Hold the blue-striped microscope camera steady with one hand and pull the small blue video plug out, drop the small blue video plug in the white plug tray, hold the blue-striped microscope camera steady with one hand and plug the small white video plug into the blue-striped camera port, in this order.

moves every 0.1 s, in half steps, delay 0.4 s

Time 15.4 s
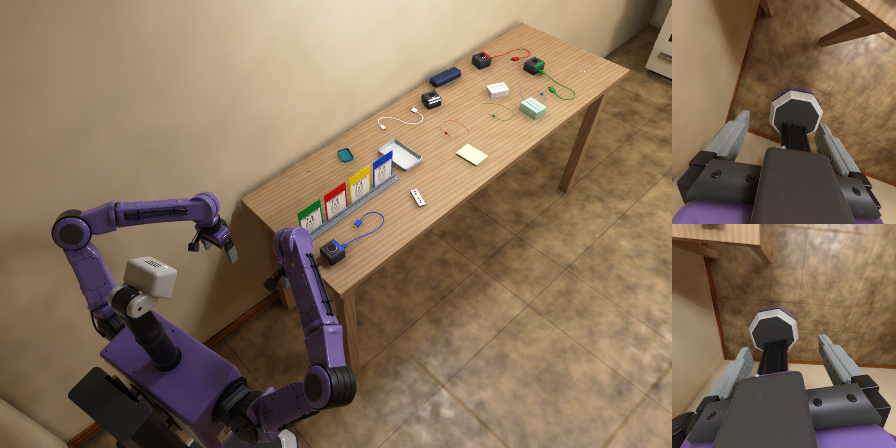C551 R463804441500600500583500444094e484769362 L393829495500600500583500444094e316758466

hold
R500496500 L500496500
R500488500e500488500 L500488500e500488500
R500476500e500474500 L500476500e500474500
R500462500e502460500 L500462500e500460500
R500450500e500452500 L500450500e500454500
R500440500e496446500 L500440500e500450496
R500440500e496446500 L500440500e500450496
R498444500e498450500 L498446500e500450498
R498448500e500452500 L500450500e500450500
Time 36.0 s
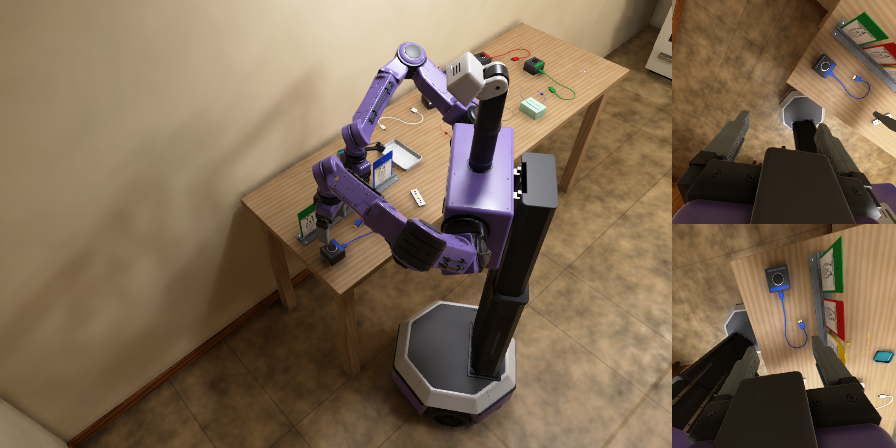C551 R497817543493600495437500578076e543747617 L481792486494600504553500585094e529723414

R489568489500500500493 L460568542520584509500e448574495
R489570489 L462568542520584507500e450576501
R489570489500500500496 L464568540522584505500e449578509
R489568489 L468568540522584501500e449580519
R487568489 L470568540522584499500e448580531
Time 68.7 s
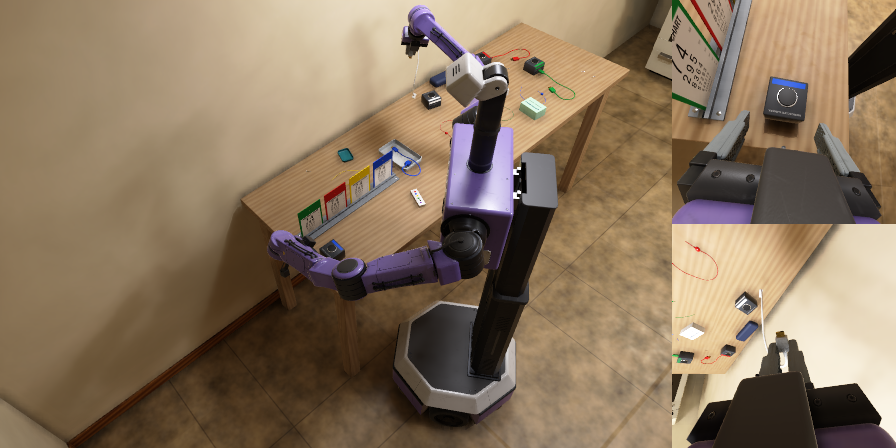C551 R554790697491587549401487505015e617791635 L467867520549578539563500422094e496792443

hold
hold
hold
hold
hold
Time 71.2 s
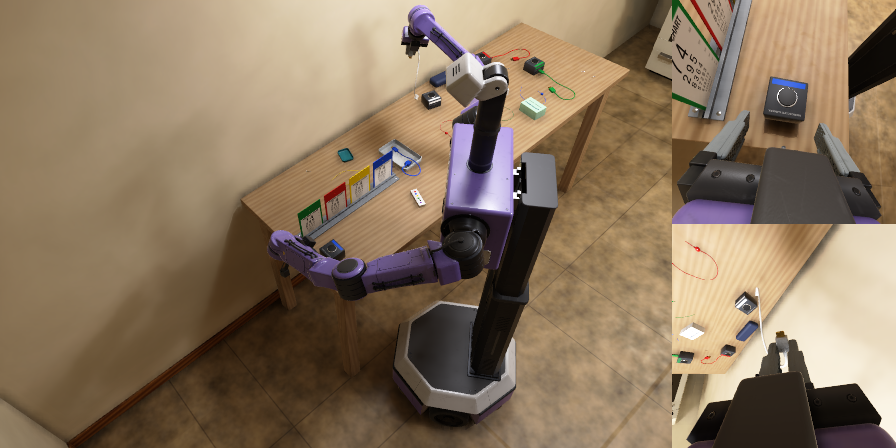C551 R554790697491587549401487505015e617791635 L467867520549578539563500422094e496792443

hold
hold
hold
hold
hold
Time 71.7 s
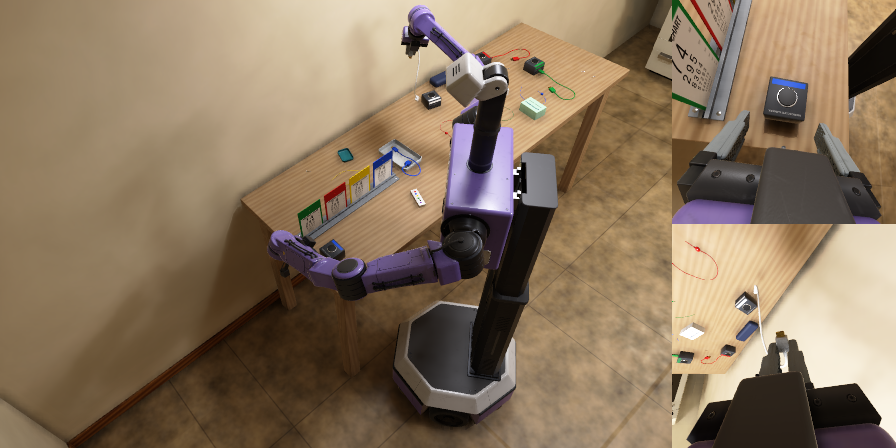C551 R554790697491587549401487505015e617791635 L467867520549578539563500422094e496792443

hold
hold
hold
hold
hold
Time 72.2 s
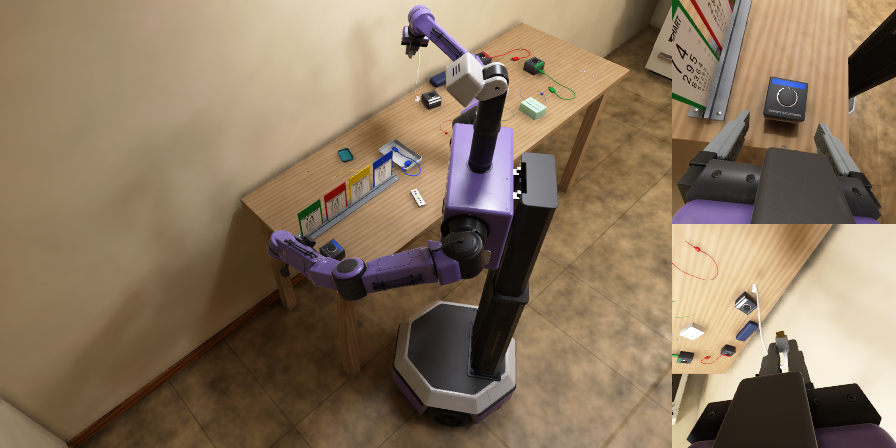C551 R554790697491587549401487505015e617791635 L467867520549578539563500422094e496792443

hold
hold
hold
hold
hold
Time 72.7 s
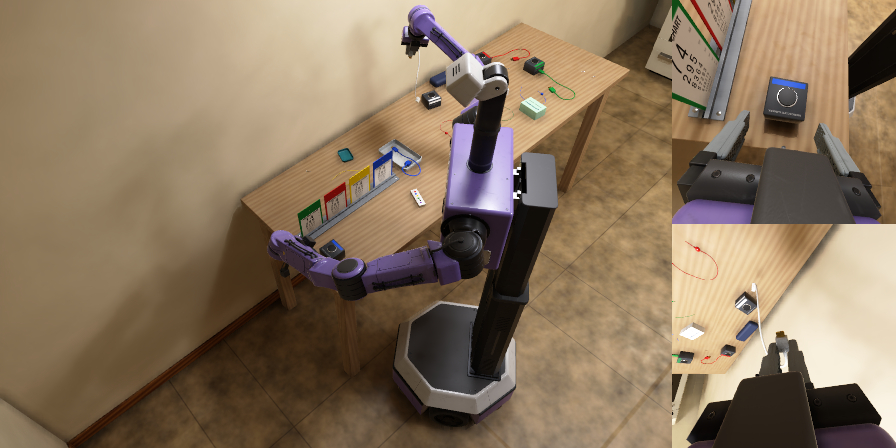C551 R554790697491587549401487505015e617791635 L467867520549578539563500422094e496792443

hold
hold
R502500492496506500500
R503502482492512502500
R506506468488522503500
R508508454482530505500
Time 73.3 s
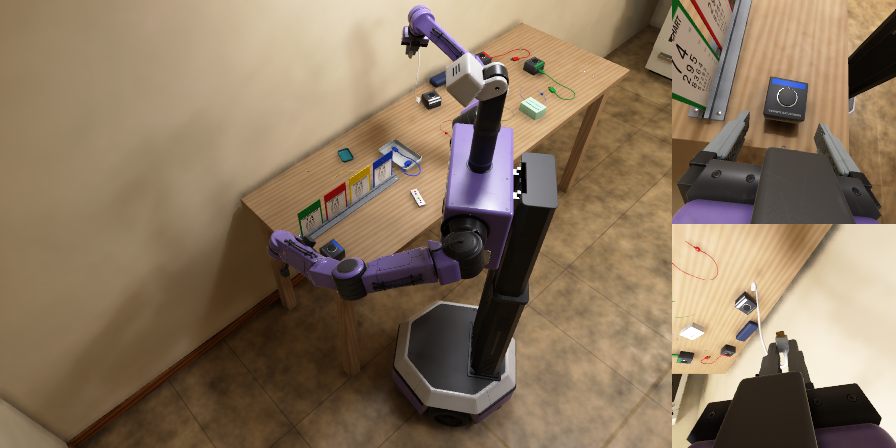C551 R554790697491587549401487505015e617791635 L467867520549578539563500422094e496792443

R511510439474542507500
R514512425468552508500
R515514409462564508500e530442494
R518516395458574506500e537428490
R516514385458580502500e539418484 Le500500500
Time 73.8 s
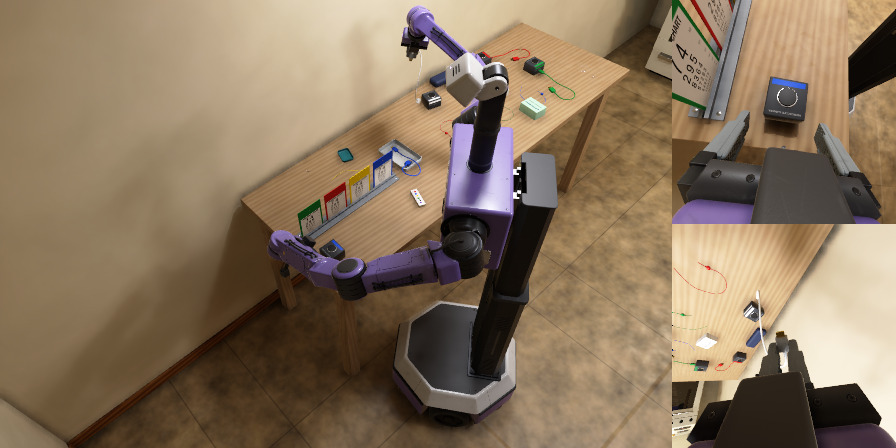C551 R555791690495591542403485521015e619788635 L467867520549578539563500422094e496792443

R513514376462584500500e539422478
R501512374474584503500e535432476
R487510373486584503500
R473508374494578504500
R461506374496572504500e496470498
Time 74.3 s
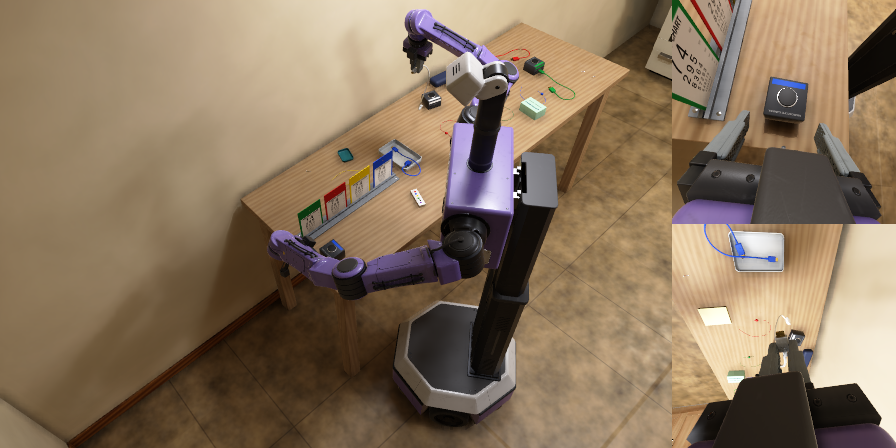C551 R558795668506599514430494571015e627773632 L467867520549578539563500422094e496792444

R445504373498564504500e475478513
R431504372498558504500e450484527
R421504374498546502500e416500544
R412502375496534502500e381532556
R408502377e347562558
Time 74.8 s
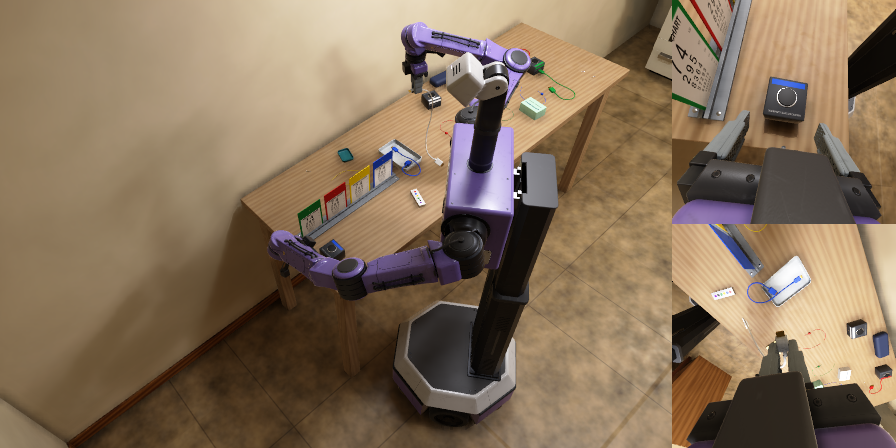C551 R553797640507600502485499599015e629764630 L467867520549578539563500422094e496792443

R406500377498506500500e325570545
R406500377500490498500e317548522 Le500498500
R408500375500476498500e322516499 Le500496500
R412500375500460498500e337486479
R418504376500448496500e350468464
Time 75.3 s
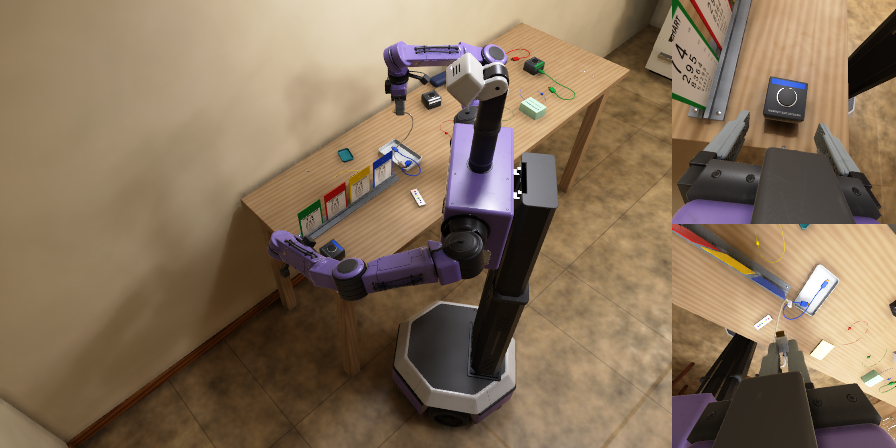C551 R535797612506600499513500599015e601771641 L467867520549578539563500422094e496792443

R428510390500438494500e368466455
R437520405500432494500e386478450
R448532417498436496500e406498451
R456548426500444496500
R465570440500454498500
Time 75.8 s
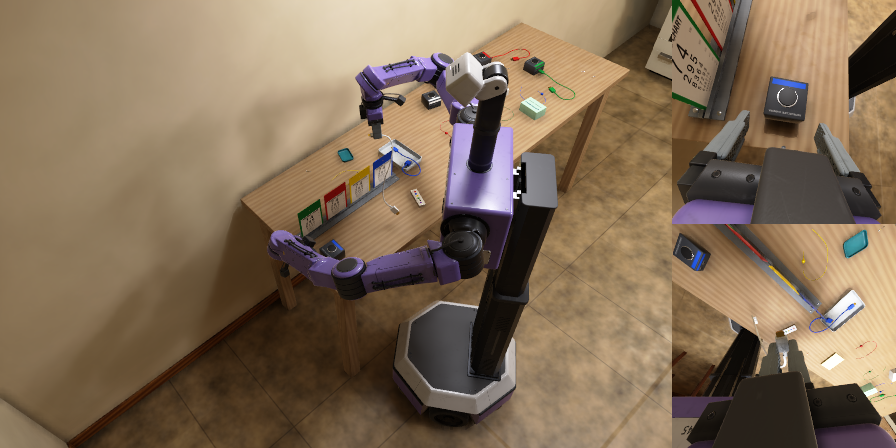C551 R515798583510599502487500599015e563769636 L467867520549578539563500422094e496791444

R474590453500460498500
R484604461500472498500e467580472
R490608465500484500500e477584475
R492610466500492500500e485588475
R490608465
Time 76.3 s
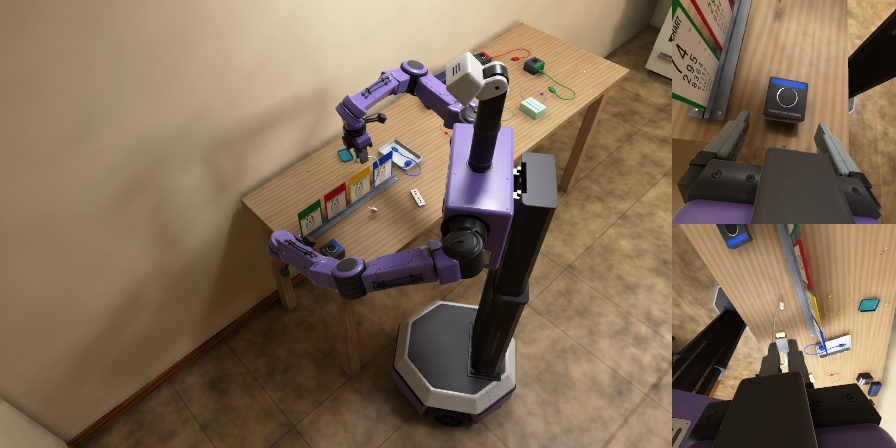C551 R504808566513599509445500583015e545774626 L467867520549578539563500422094e496791444

R486604461
R484602459e492576464
R482598457e494576460
R482594457e496572458
R482588459e498564458
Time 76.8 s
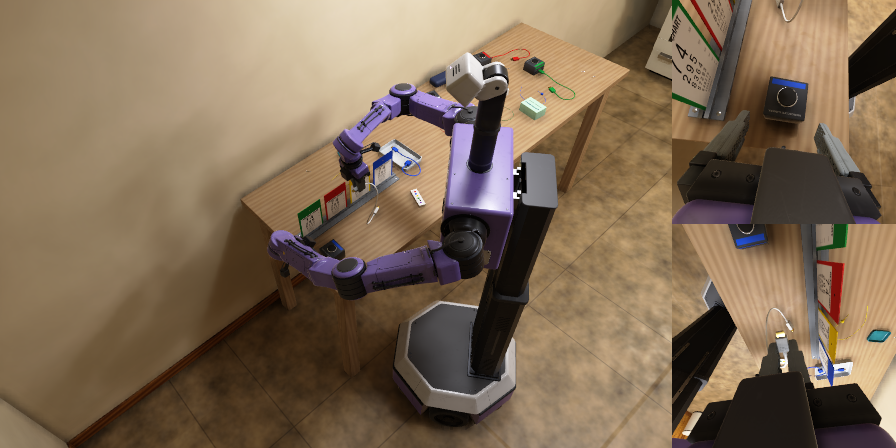C551 R501833557513599511436500577015e540792619 L467867520549578539563500422094e496791444

R484582463e500558460
R486574469e504550464
R487566475e506542468
R491552481
R493540488
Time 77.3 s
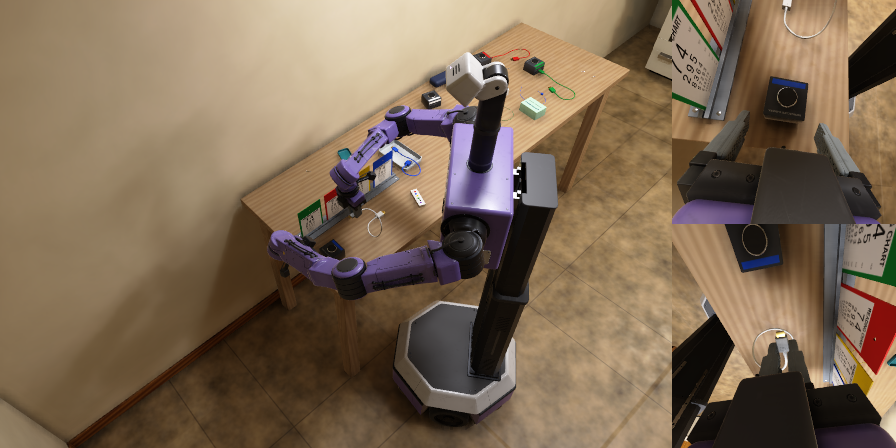C551 R497854547513599511436500577015e538807609 L467867520549578539563500422094e496791444

R496522494
hold
hold
hold
R496514498 L508510506498500500500
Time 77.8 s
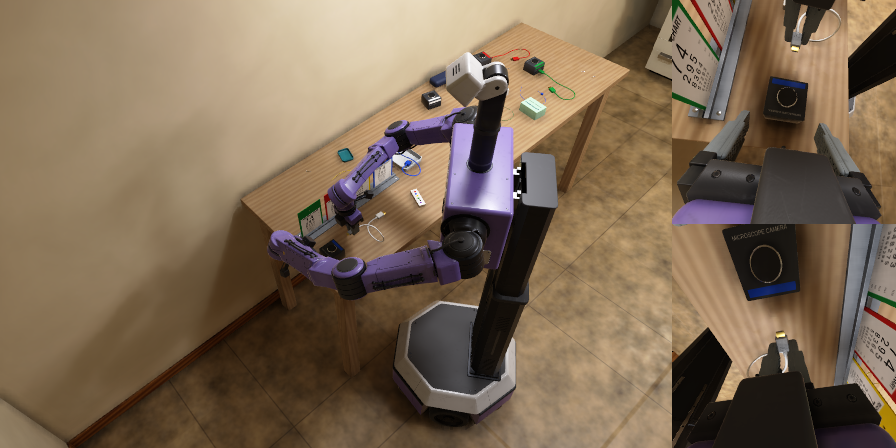C551 R495867542513599510436500577015e539813603 L467867520549578539563500422094e496791444

R492526494 L513522513
R488538491500502500500e505524480 L521532517498500502500
R485540489498502502500 L521534517
R485536487 L521532517
R485528487 L517528515500498502486
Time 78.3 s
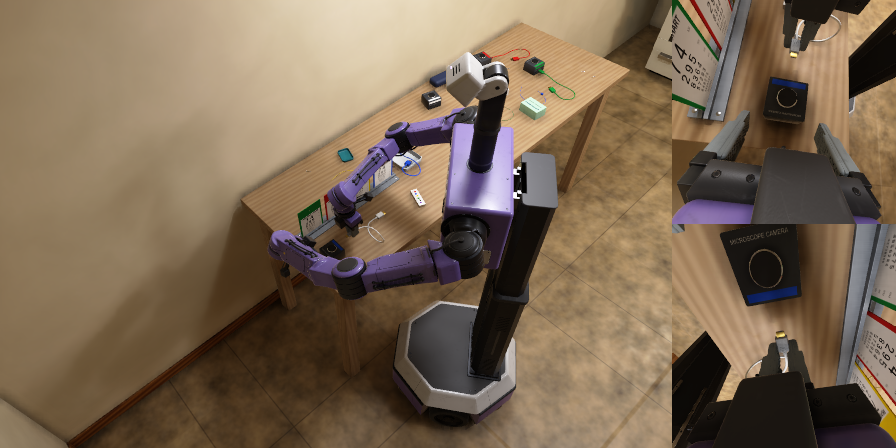C551 R494869542513599510436500577015e539814602 L468868521549578539563499422094e496792445

R485518487 L512518509
R487512489
R490506491
hold
hold
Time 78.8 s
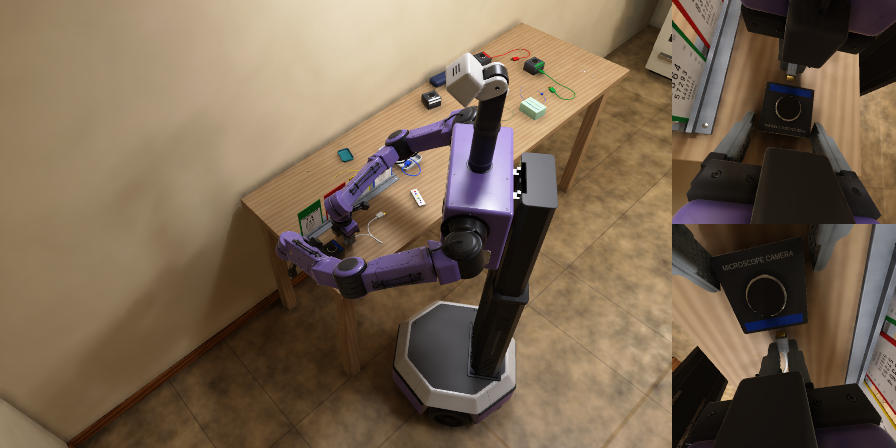C551 R490877539512599509437501577015e539818597 L472875524547579539563500423080e496795446

L500500502500500500460
L500500500500500500460
L502500500500500500460
L502500500500500500490
L500500500500500500490
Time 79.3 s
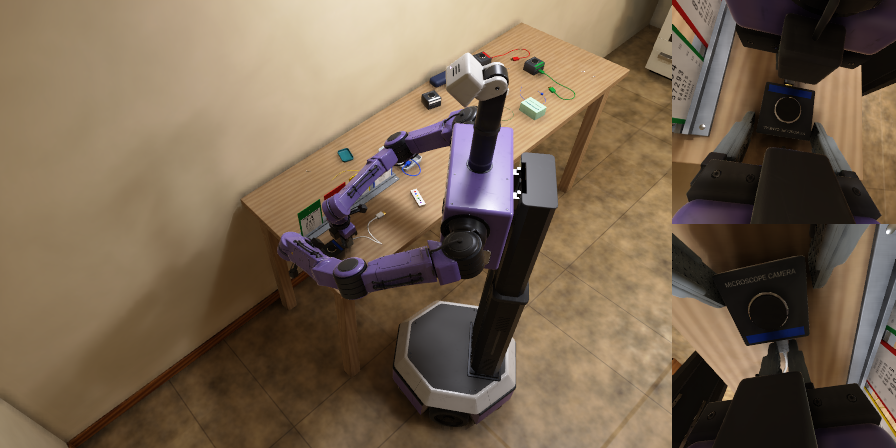C551 R489877538512599509437500577015e538818596 L473875524547579539564500423078e496795446

L500500500500500500490
L500502500
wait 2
R500498496
R500498494
R496498494
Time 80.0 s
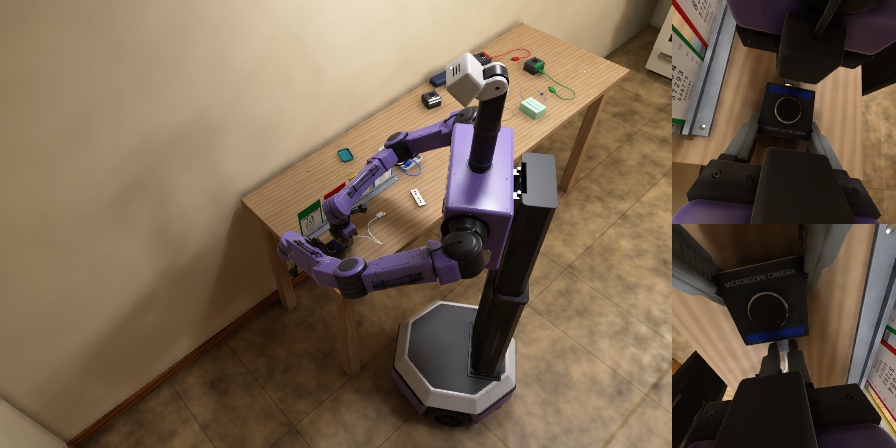C551 R489877538512599509437500577015e538818596 L473875524547579539563500423065e496795446

R494500494
R492500494
R492500494 L502502502
R492500496
R490500493500500502500 L506502504
R488500491e501506490 L508502506
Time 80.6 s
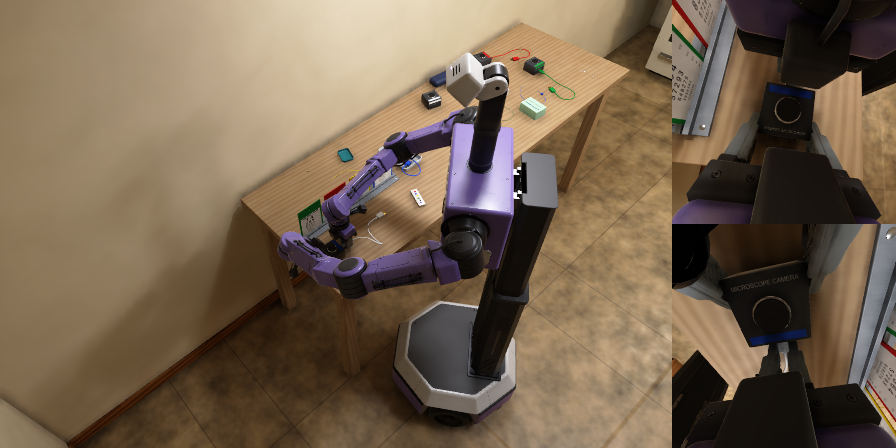C551 R489877537512599509437500577015e537818594 L473875524547579539564500423065e496795446

R487498489498500504500 L512502509
R485498487 L515504513
R483498485496502504500 L517504515
L519504515502502496500
hold
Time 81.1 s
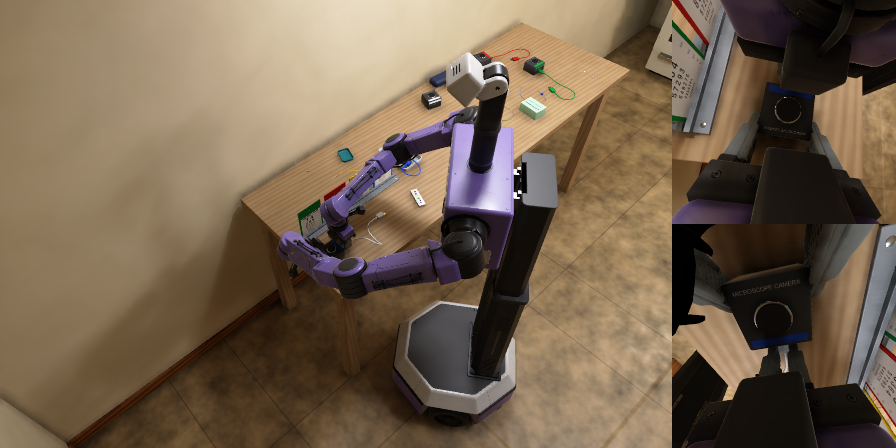C551 R488877536513599510436500577015e537818593 L472875524546580538564500423065e496794446

R494498494 L511504511
R498498498498502504500 L508504506
R502498500498500502500 L504504504
R504496502500500500500 L502504500
R504498502 L500502500
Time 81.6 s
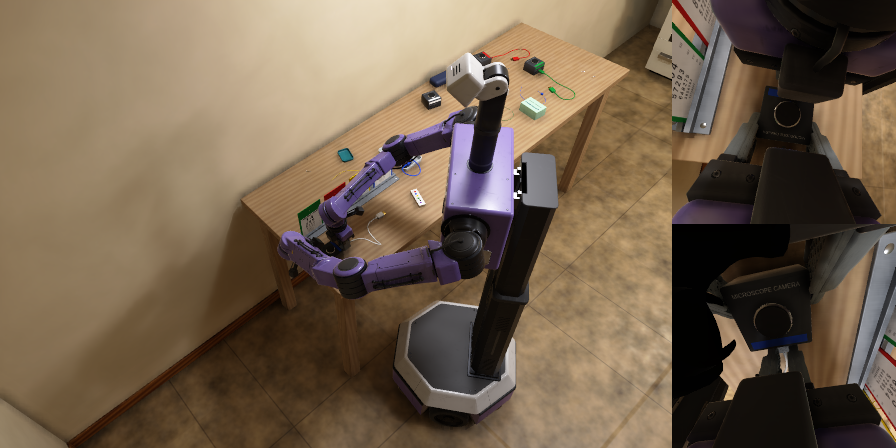C551 R487878535513599510436500577015e536818592 L472875524546580538564500423065e496794446

R504498502
hold
hold
hold
hold
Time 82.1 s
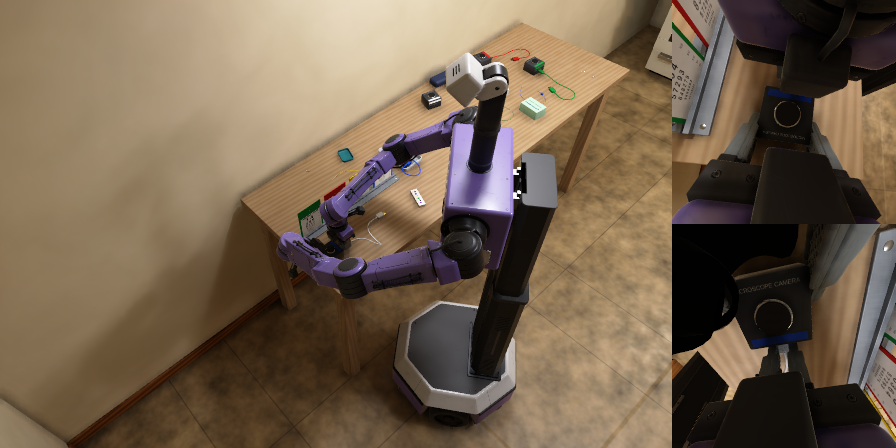C551 R487877536512599510437500577015e536818593 L472875524547579539563500423065e496795446

R498500502
hold
R496500500
R496500498
R496500496
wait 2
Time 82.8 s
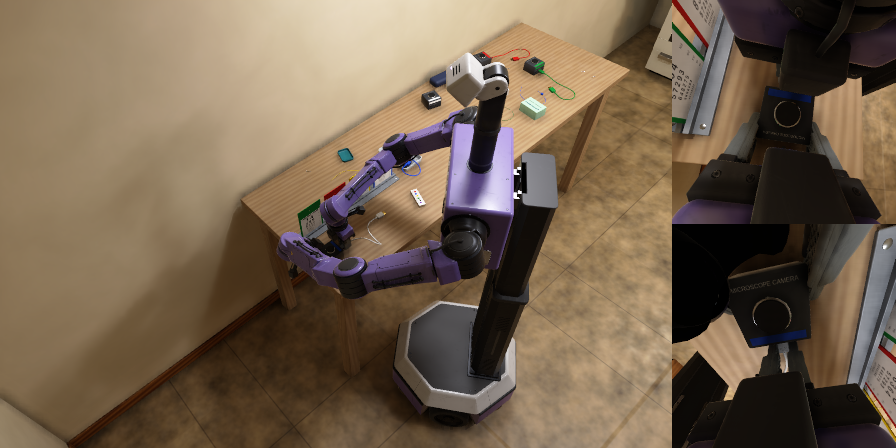C551 R487877536512599510437500577015e536818593 L472875524547579539563500423065e496795446

hold
R498498500
R496498498
hold
R496498496
R496498496 L502502500
R494498496
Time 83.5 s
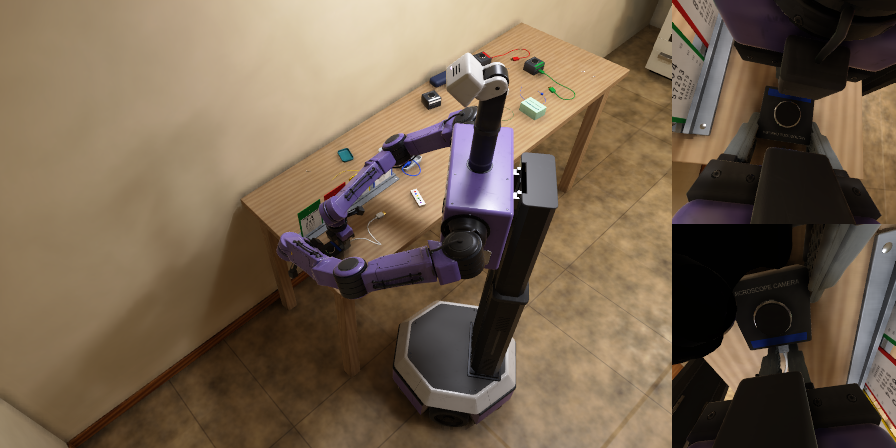C551 R487877536512599510437500577015e536818592 L472875524547579539563500423065e496795446

hold
hold
hold
hold
R496500496498500502500 L506502502
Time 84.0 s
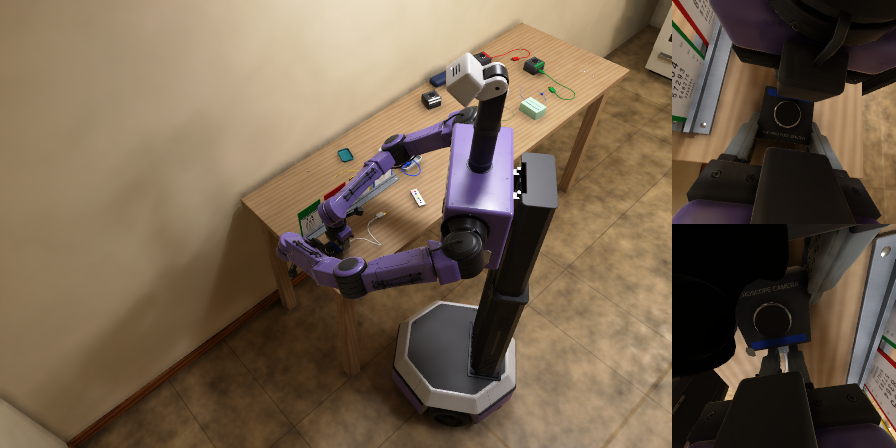C551 R486877535513599510437500577015e535817592 L472875524547579539563500423065e496795446

L506502504
R494500494
R492500494498500502500 L508502506
R490500491
R490500491498500504500 L510502507
R491500489 L512502509
R489500489e502506492
R490500491
L513502511
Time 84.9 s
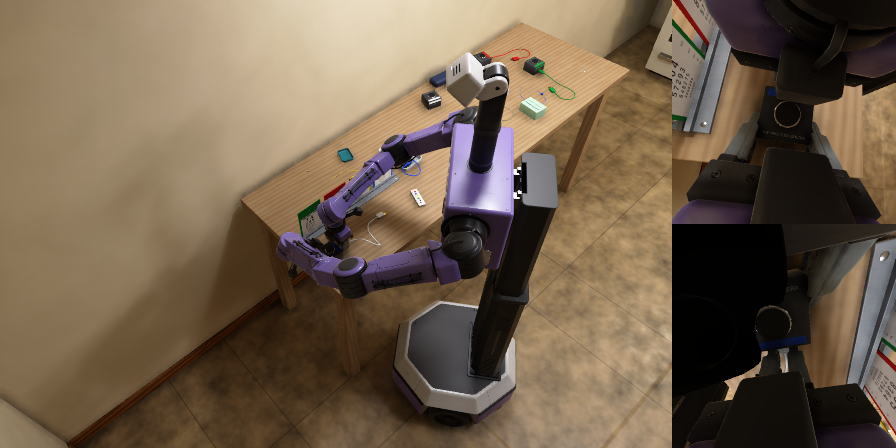C551 R485877535512599510436500577015e535817591 L472875524547580539564500423065e496795446

hold
hold
R496500496 L510504509
R500500498 L506504504
R502498500500500500500 L504504502
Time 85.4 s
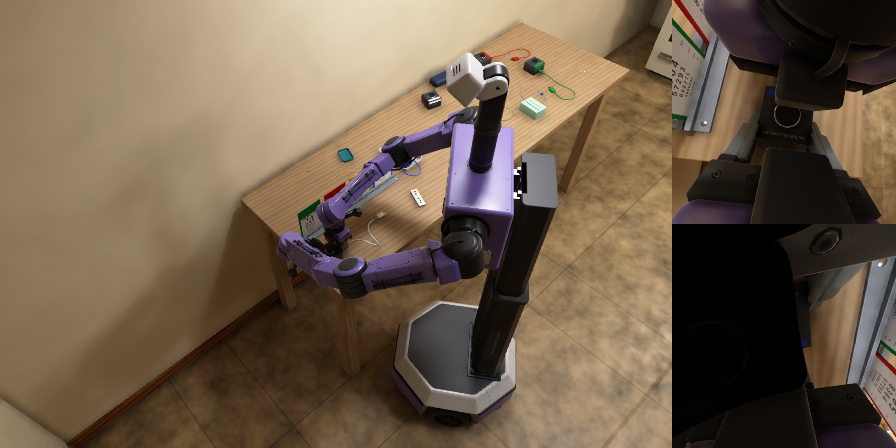C551 R485877534512599510436500577015e535818590 L472875523546580538564500423065e496794446

R504498502 L502502500
R504498502500500498500 L500502500
hold
hold
R500500500 L500502500
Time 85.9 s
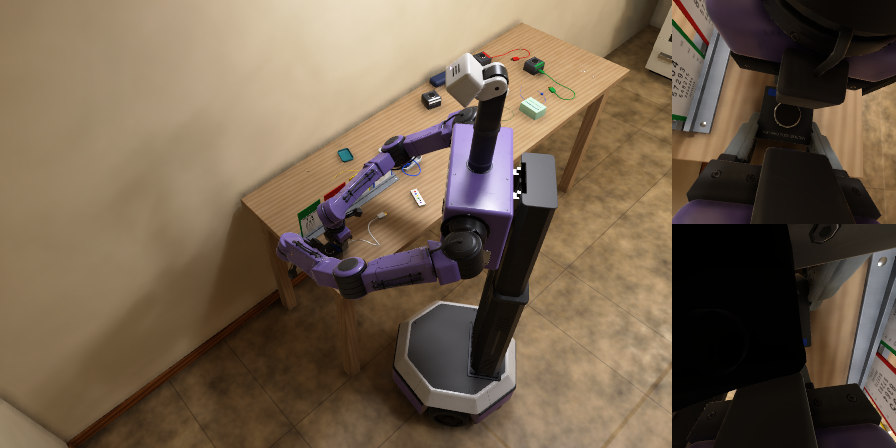C551 R485877534512599510436500577015e535818590 L472875524547579539563500423065e496795446

R498500500500500500525
L502502500
hold
hold
R500498500 L502502500500500500529
R502482500
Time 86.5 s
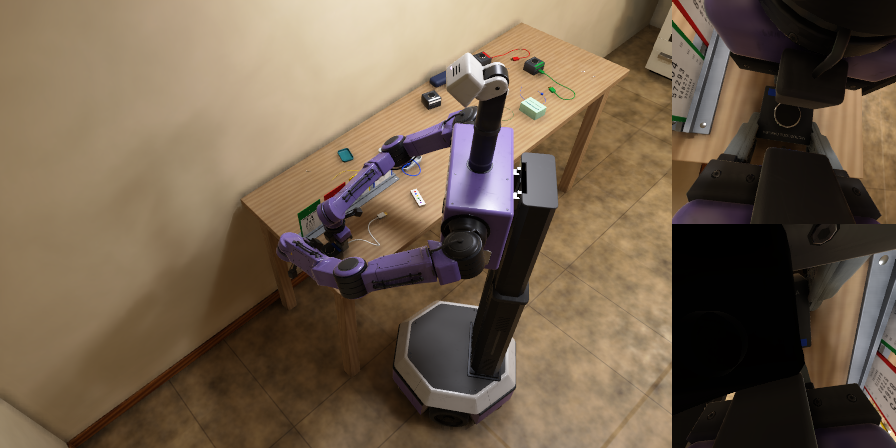C551 R485877534512599509437500577032e535818590 L472875524547579539563500423065e496795446

R504464502e495488510
R506446504e493482516 L500500502e502508500
R508436506e491476520 L498496500
R511428511e489468525 L490484493
R517422515e490460534 L479466483
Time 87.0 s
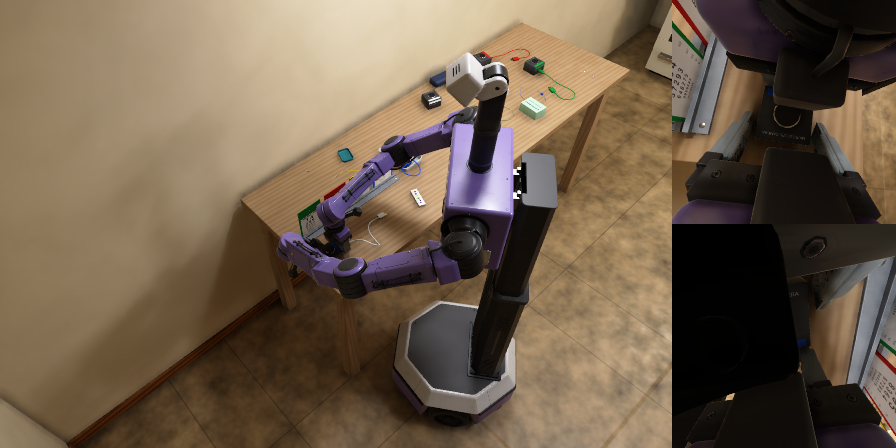C551 R485876534512599509437500577040e535816591 L472876524547579539563500423094e496795446

R527410521e492448546 L463440472
R536398530e493438554 L452418459
R540398534e497432556 L444396455
R538408532e499434550 L444388453
R531430524e500446536 L450388459
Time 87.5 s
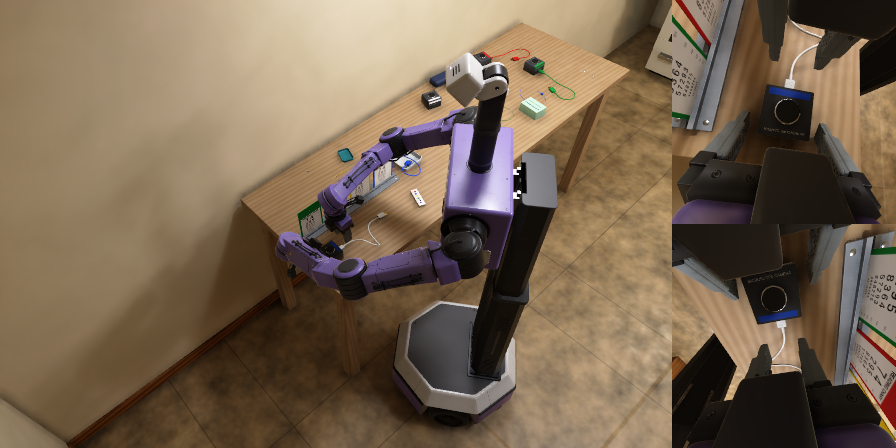C551 R487860536511599509437500577040e533809598 L470872522547579539563500423094e496793444

R521450517e501462524 L458398464
R512474509 L469420474
L479444483
L490472491
L496488496
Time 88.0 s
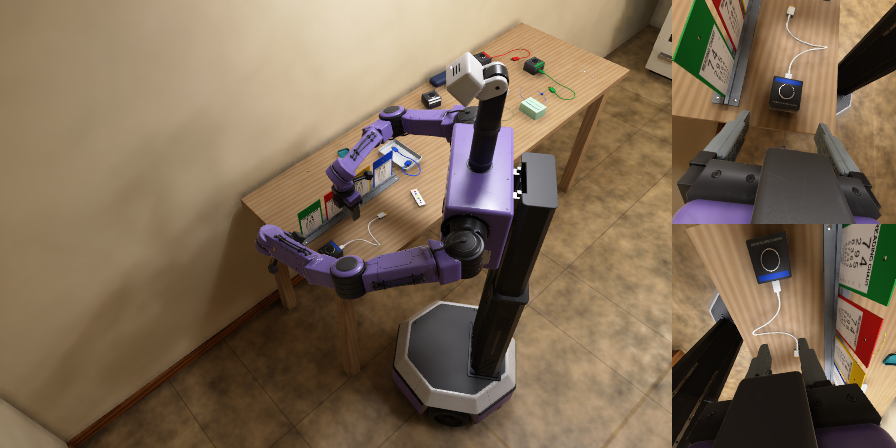C551 R495840543511599509437500577040e533796609 L458849512547579539564500423094e495782439

hold
hold
hold
hold
hold
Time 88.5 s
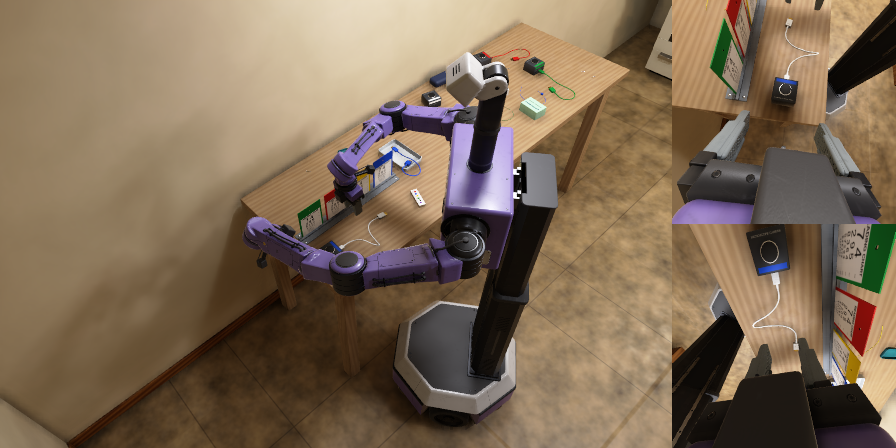C551 R496837544512599509437500577040e533795609 L454839509547579539563500423094e494778439

hold
hold
hold
hold
hold
